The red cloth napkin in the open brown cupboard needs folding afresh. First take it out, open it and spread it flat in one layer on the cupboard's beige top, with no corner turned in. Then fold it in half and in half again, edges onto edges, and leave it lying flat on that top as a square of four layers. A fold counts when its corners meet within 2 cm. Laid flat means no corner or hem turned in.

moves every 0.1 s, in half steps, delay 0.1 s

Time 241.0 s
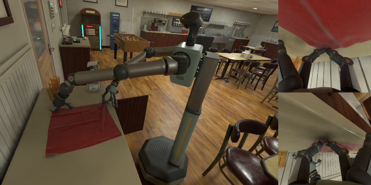C529 R447657483463576447585504447000t500489646i523603629m500507647r477601630e527571567 L370657447451586516469500405000t500513645i523398629m500497647r477399630e480575447

Rt500508499m500494499 Lt500494499
Rt500510496i500499501m500488495r500501499 Lt500493499
Rt500520490i500495504m500472484r500498501 L509506505t500493499
R508506499t500530482i500494505m500459470r500495504 Lt500493499
R508506499t500533479i500494505m500456465r500493505 Lt500493499
R504508500i500494505m500457466r500494504 Lt500492499
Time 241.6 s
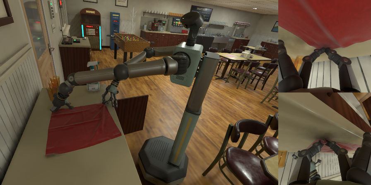C529 R447657483463576447585504447000t500490646i523599632m500506648r477596635e527571567 L370657447451586516469500405000t500509646i523398629m500496649r477399630e480576447

Rt500532480i500494505r500496503 Lt500487493i500502502m500520489r500501500
R504506500i500493505 L512506508t500477487i500506505m500535477r500503502
Ri500493504r500501499 Lt500469479m500544464r500506505
Ri500493504 Lt500471481i500506505m500543465r500506504
Ri500493504 Li500506505r500505503
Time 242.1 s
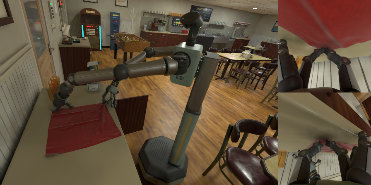C529 R447657483464576447585504447000t500490646i523591638m500506648r477588641e527571567 L370657447451586516469500405000t500507645i523403633m500496648r477406636e480575446

Ri500493504r500502499 L509504505i500507505m500543466r500503502
Li500507505r500501500
hold
Ri500493504 L507498501500500500500t500472482i500505503
L507496501t500481488i500501501m500532477r500497498
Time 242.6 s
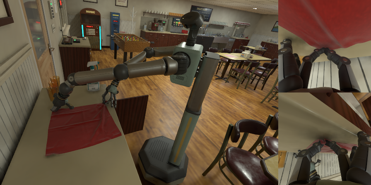C529 R447657483464576446585504448000t500490646i523590639m500506648r477588641e527571567 L370657448451586516469500405000t500506645i523409639m500496648r477415642e480575447

L508494503t500501497i500497498m500505493r500488492
L511494504497500497500t500518500i500489492m500483499r500482486
L511494504494498496500t500519500m500479499
L510494507494498496500t500517501i500492493r500489491
Li500493494r500494495
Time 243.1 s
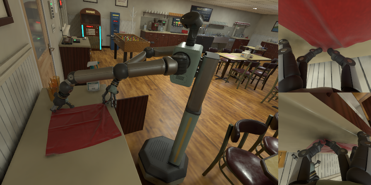C529 R447657483464576446585503448000t500490646i523590639m500506648r477588641e527571568 L371657448453587514469498405020t500520645i523403634m500482646r477403634e480574448

Li500496496r500497498
Lr500497497
Li500498498
hold
hold
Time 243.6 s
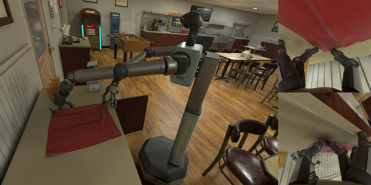C529 R447657483464576446585504448000t500490646i523589639m500506648r477588641e527571567 L371657448454588513469498405034t500526645i523398629m500475646r477398629e480574449

hold
L507502501
L507506501
hold
hold
Lm500500501
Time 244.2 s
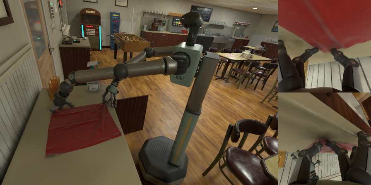C529 R447657483464576446585504448000t500490646i523589639m500506648r477588641e527571567 L371657448453588513469498405034t500527645i523398629m500475646r477397629e480576450

L507502501
hold
L507504501
Ri500493504 Lm500499501
hold
hold
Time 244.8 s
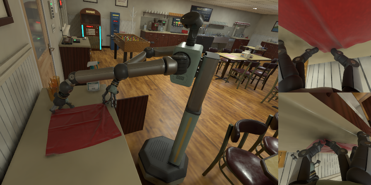C529 R447657483464576446585503448000t500490646i523589639m500506648r477588641e527571567 L371657448453587513469498405034t500527645i523398629m500475646r477397629e480576451

hold
hold
L507506501t500501500m500498501
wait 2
Lt500497500m500502500
L507504501t500495500m500504500
hold
Lt500495500m500504500
Lt500496500m500504500
Lt500491497i500502502m500514496r500502502
Lt500480492i500506505m500529487r500506505
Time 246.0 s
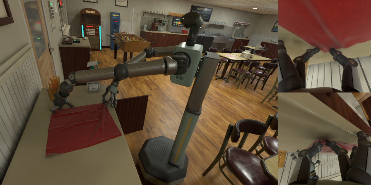C529 R447657483464576446585503448000t500490646i523589639m500506648r477588641e527571567 L371657448453587513470498405027t500523645i523398629m500479646r477397629e480576451

Lt500473488m500536481
L509502505t500503502i500498498m500492504r500499499
L508500503
R503498501500500500500 L507496501i500495496
L506498499t500510504i500498498
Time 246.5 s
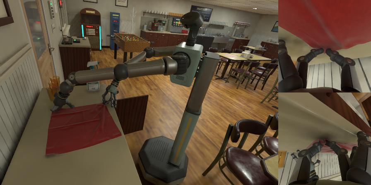C529 R447657483464576446585503448000t500490646i523589639m500506648r477588641e527571567 L371658448453588513469498405008t500514642i523399630m500488645r477399630e480576451

Ri500493504 Lt500508503m500494502r500499499
Lt500508503m500494502
Lt500508503
Ri500493504 Lt500508502m500494501
L509496500m500495501
L509488500e500486485
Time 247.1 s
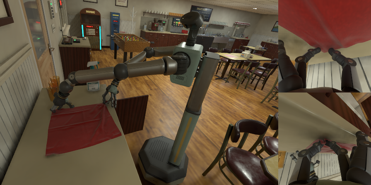C529 R448657483465577446585503448000t500490646i523587641m500506648r477588640e527571568 L371657448453588513469498405022t500520645i523397629m500481647r477398629e480576451

Lm500499500e500488485
Lt500499500m500502500
Lt500496499
Lm500503500
L507494501500498500500t500499499m500499500
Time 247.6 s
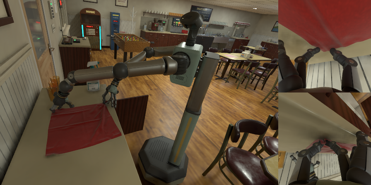C529 R448657483465577446586503448000t500490646i523587640m500506648r477588640e527571568 L371656448454588513469498405026t500523646i523397629m500480647r477398629e480574448

L504494498500484500500t500503499m500496499
L501492497500470500500
L504494500500464500500m500497500e498502521
L508496503500462500500t500501500
L509498500500462500500e498504525
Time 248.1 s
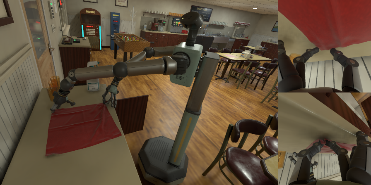C529 R448657483465577446586503448000t500490646i523587640m500506648r477588640e527571568 L370656448452588503491498400031t500525645i523397629m500477646r477398629e479574452

L508500503498466501500e499512538
L508506503498478501500
L510510502500490500500
L509506500
hold
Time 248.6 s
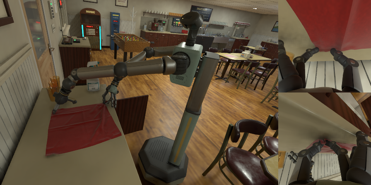C529 R448657483465577446586503448000t500490646i523587640m500506648r477588640e527571568 L369657448452588493512498401031t500525645i523397629m500477647r477398629e479576459

hold
hold
L511504500498500501500m500499500
hold
L511506500
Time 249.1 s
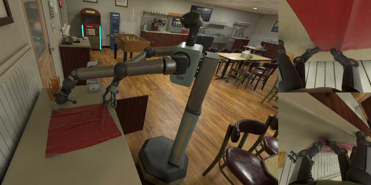C529 R448657483465577446586503448000t500490646i523587641m500506648r477588640e527571568 L369657448452587493512498401031t500525645i523397629m500477646r477398629e479577459

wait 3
Lm500499501
hold
hold
Lt500497500m500502500
L511508500t500496500m500504500
hold
L509506500t500495500
Lt500495500m500504500
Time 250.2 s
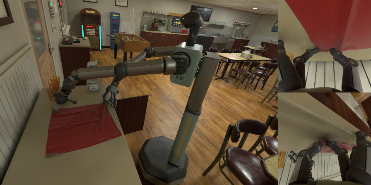C529 R448657483465577446586503448000t500490646i523587641m500506648r477588640e527571567 L369657447452587492512498401028t500524645i523397629m500478646r477398629e479577459

Lm500504500
Lt500495500
Lt500499500m500500501
Lt500488496i500503503m500515494r500503502
Lt500478490i500505504m500530485r500505504
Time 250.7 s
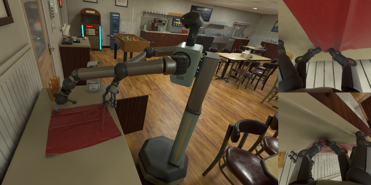C529 R448657483465577446586503448000t500490646i523587641m500506648r477588640e527571567 L369657447452587491513497401021t500521645i523397629m500482646r477398629e479577460

Lt500473487i500506505m500535479r500506505
L511504504t500481491i500506505m500522488r500506505
R503498501500500500500 L507496501500500500500t500507504i500498498m500486507r500496497
Li500496497
Li500495496
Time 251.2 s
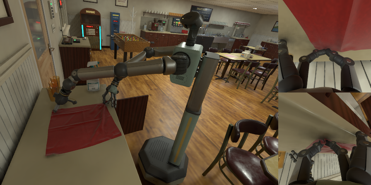C529 R448657483465577446586503449000t500490646i523586641m500506648r477588640e527571568 L369658447452587492513498401000t500510641i523402633m500497640r477404634e479578460

Lt500507503m500493503
Ri500494503 Lt500506503
Lt500506502m500497501
L511492500t500506502m500497501e498488486
Ri500494503 L511478500t500506502m500497501e497470473
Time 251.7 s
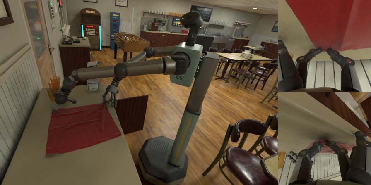C529 R448657483465577446586503449000t500490646i523585641m500506648r477588640e527571568 L369657447452587492513497401013t500516644i523397629m500486646r477398630e479578460

Ri500493503 L509472500t500503501m500499501
Lt500499500
Lt500498499m500501500
L509496500
Ri500494503 Lt500498499
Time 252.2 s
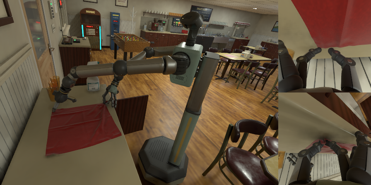C529 R448657483466577446586503449000t500490646i523585641m500506648r477588640e527571568 L369654447452587492513497401017t500519646i523397629m500484647r477398630e479572456

L515496493500498500500t500502500m500497500
L519494485503496501500t500506500m500493500
L519492483503496501500t500510500m500490500
Lt500512500m500489500
L510496502t500513500m500488500
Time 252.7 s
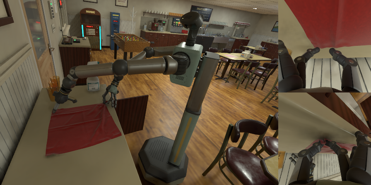C529 R448657483465577446586503449000t500490646i523585641m500506648r477588640e527571568 L371654444452587492515499401029t500524645i523397629m500477647r477398630e479569448

Lt500511500m500489500
hold
hold
hold
hold
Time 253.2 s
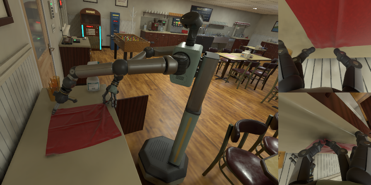C529 R448657483465577446586503449000t500490646i523585641m500506648r477588640e527571568 L371653445452587492515499401053t500536645i523397629m500465647r477398630e479568447

hold
hold
hold
L504498500
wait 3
L505502502500498500500
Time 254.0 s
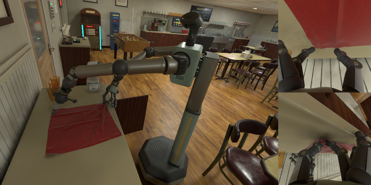C529 R448657483465577446586503449000t500490646i523585641m500506648r477588640e527571568 L371654444452587491515499401054t500536645i523397629m500465647r477398630e479569448

L503510503
L502514505
L504512505
hold
hold
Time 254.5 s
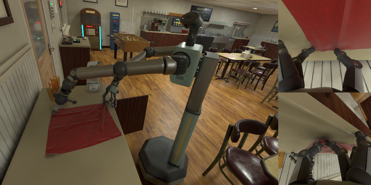C529 R448657483466577446586503449000t500490646i523585641m500506648r477588640e527571568 L370657445452588491516499401054t500536645i523397629m500465647r477398630e479574455

hold
hold
hold
L510496502
hold
hold
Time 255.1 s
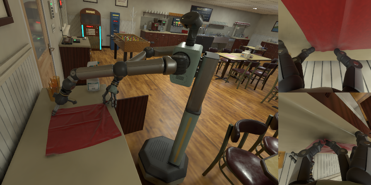C529 R448657483465577446586503449000t500490646i523585641m500506648r477588640e527571568 L370657445452588491516499401054t500536645i523397629m500465647r477398630e479574455

hold
L509498500
L509504500
L509508500
L511512500500500500500
hold
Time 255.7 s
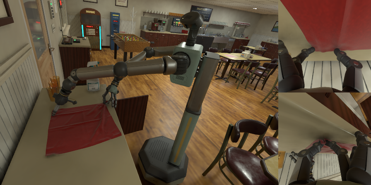C529 R448657483465577446586503449000t500490646i523585641m500506648r477588640e527571568 L370657445452587492516499401054t500536645i523397629m500465646r477398630e479575456

hold
Lt500501500
L510512502
hold
Lt500501500
Lt500501500
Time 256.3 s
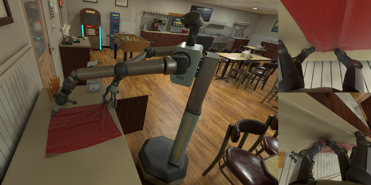C529 R448657483465577446586503449000t500490646i523584641m500506648r477588640e527571567 L370657445452587492516499401054t500536645i523397629m500465646r477398630e479576457

L511512500
hold
Lt500497500m500503500
Lt500493500m500507500
Lt500490500m500510500
L511510500t500495499i500501501m500508499
Lt500483496i500503503m500525493r500504504
Lt500473491i500506506m500538484r500506505
L511510506t500469489i500508506m500539481r500506505
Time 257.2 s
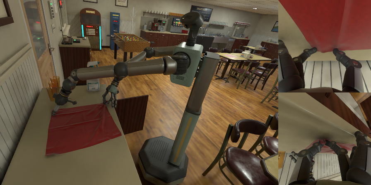C529 R448657483465577446586503449000t500490646i523585641m500506648r477588640e527571567 L370658445452587491516498401039t500532644i523397629m500475645r477398630e479576456

Lt500473490i500508506m500527487r500506505
Lt500485496i500508506m500510499r500506505
Lt500490499i500508506m500504503r500507505
L509506500t500495500m500498505r500506504
Lt500494500m500496505r500504503
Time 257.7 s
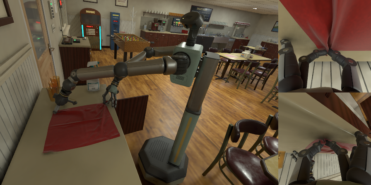C529 R448657483465577446586503449000t500490646i523585641m500506648r477588640e527571568 L370658445452587492516500401000t500515642i523407637m500500637r477407638e479575456

Lt500495500m500496505r500504503
Lt500497500i500503502m500496503r500503502
Lt500499501i500501501m500496503r500498498
Li500499499r500494496
Lt500501501i500498498m500497501r500494496
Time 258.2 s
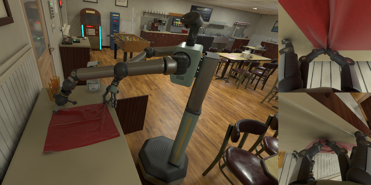C529 R448657483465577446586503449000t500490646i523584641m500506648r477588640e527571567 L371658445452587492516500401001t500512643i523407637m500494644r477413641e479575456

Li500497497m500497501
Lt500496500i500496497m500506498r500495496
L508506503t500487495i500497497m500520490r500496497
Lt500478489i500499499m500532479r500499499
L507504506t500476487i500502502m500534476r500504503
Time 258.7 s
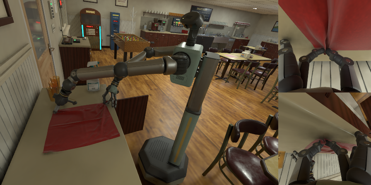C529 R448657483465577446586503449000t500490646i523585641m500506648r477588640e527571567 L371658445452587491516499401000t500510643i523405636m500493644r477404635e479575456

Li500504503r500505504
L509504505r500506504
Li500504503
Li500505503r500503502
hold
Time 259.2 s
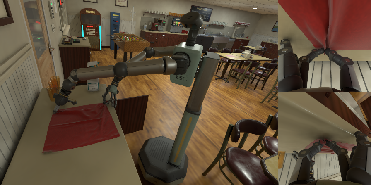C529 R448657483466577446586503449000t500490646i523585641m500506648r477588640e527571568 L370658445452587492516499401000t500509643i523407637m500493645r477414642e479575456

R500490500 L508498503e500500500
R502472499498500501500 L510484502498500501500i500507504e500488485
R502450499496500502500 L511466500499500503500i500507504e502474460
R505432498496500502500t500531481i500495503m500457468 L513444499500500504500i500507504e503460437
R509418496496500500500t500526485i500495502m500464476r500499500 L514430498t500483491i500507504m500527483r500499499e505458443
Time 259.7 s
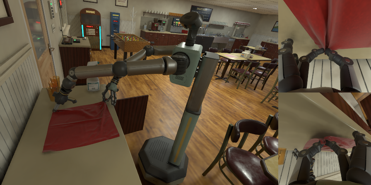C529 R448650483465576445586502449000t500490646i523580644m500506648r477588640e527568570 L370654445451587492516499401000t500509643i523413641m500493645r477413642e479572450

R507414497496498500500t500520490i500494503m500472484r500498501 L514428498500502504500t500488495i500507504m500519490r500500499e507464457
R506416499496498500500t500517492i500497501m500476487r500499500 L512430501t500491497i500507503m500515493
R502414504496498500500r500503498 L508430503499500503500i500504502r500497498
R503418507496498500500i500502499 L508432507499500503500t500490496m500516492r500495497
R499414518496498502500 L506424513500500504500i500501500
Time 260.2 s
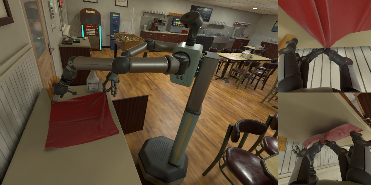C529 R448628482466574442587500450000t500490646i523575646m500506648r477583644e527555575 L372635445448585492515499401000t500510643i523422645m500493645r477417644e481560436

R499414522496498502500 L504420518501500506500
R498412529 L504416523498498505500
R498412534498498501500 L502414528498498505500r500497498
R496414539498498501500i500501500 L501416530498500505500
R495414537 L500416529500500504500
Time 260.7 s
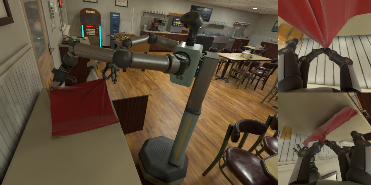C529 R447605489466572439587500451000t500490646i523577645m500506648r477585643e529543583 L371613450444582491516499401000t500509643i523423645m500493645r477414642e483551434

R496414535498500501500e516454511 L502416528500498504500
R496418535496498502500 L501418526498498505500e501462532
R498428534 L503428525498498505500
R496436535498498501500 L502436528500498504500
R496444535498498501500 L502446528500500504500
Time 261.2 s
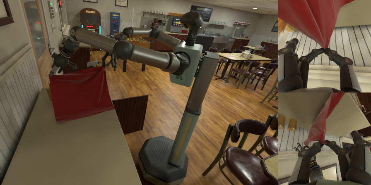C529 R445584499466571438588500452000t500490646i523578645m500506648r477585642e533531588 L370593457441580489517499401000t500509643i523423645m500493645r477414642e483541439

R494446536498498501500 L499448527498500505500
R496450535498496501500 L499450527498498505500
R498450534496496502500 L501450530500498504500
R498450534496496502500 L502450530500498504500
R496452535 L502452528498500505500
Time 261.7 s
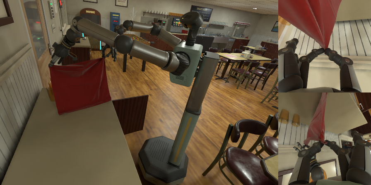C529 R442570508467569435589500455000t500490646i523578645m500506648r477585642e536526591 L369580465438577488518500402000t500509643i523423645m500493645r477414642e483535446

R498456529499498503500 L503458525498500505500
R500466524 L502466519
R501482513500498500500 L504480509
hold
hold
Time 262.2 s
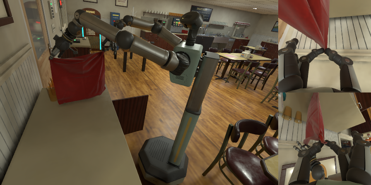C529 R441562514468568434590500457000t500490646i523578645m500506648r477585642e538522592 L368571470436576488518499402000t500509643i523423645m500493645r477413642e483531454

R504498500
hold
hold
hold
hold
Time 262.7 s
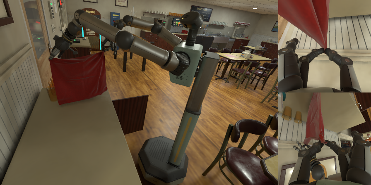C529 R441562513468568434590500457000t500490646i523578645m500506648r477585642e538522592 L368571469436576488518499402000t500509643i523423645m500493645r477413642e483531454

hold
hold
R504500500 L504498500
L503500501
hold
